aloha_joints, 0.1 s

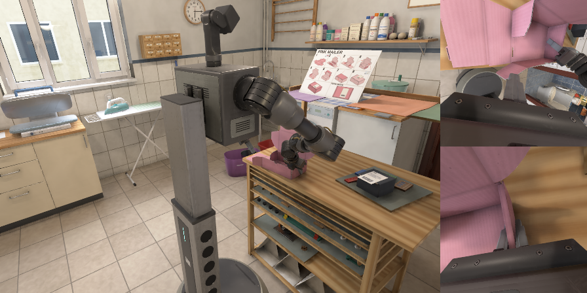R joints 49 18 -89 87 -37 -62 121, 534 -73 874, 55 4 -84, 6 -100 0, 9. L joints 61 54 -105 108 -22 -5 123, 426 196 941, 15 -63 -76, -14 -77 62, 0. Torso joints 924. Base. Camera -544 -895 1609, 51 76 -40, 82 -57 -6
[1.060, 0.938, -1.829, 1.893, -0.379, -0.085, 2.151, 0.00, 0.858, 0.309, -1.562, 1.519, -0.645, -1.088, 2.108, 0.08, 0.924, 0.000, 0.000, 0.000]

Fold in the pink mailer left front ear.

[0.923, 0.951, -1.821, 1.893, -0.279, -0.059, 2.188, 0.00, 0.866, 0.310, -1.599, 1.512, -0.593, -1.081, 2.090, 0.00, 0.924, 0.000, 0.000, 0.000]
